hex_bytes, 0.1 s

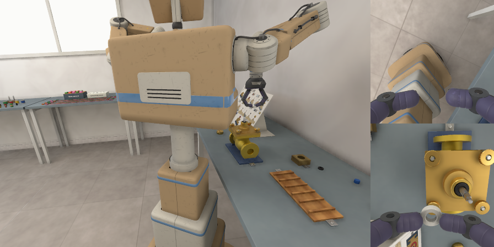R 329 256 906, 1 100 1, -100 1 -5, 15, tips 0 -17 130, 0 15 130. L -131 187 1118, 0 100 0, 83 0 56, 25, tips 0 21 130, 0 -20 131. Base. Camera 504, -2 34 94, 100 5 0

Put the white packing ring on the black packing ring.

8208947A4800800800FE6800800800800800800800800800800800800CC6800800800800800800800800800
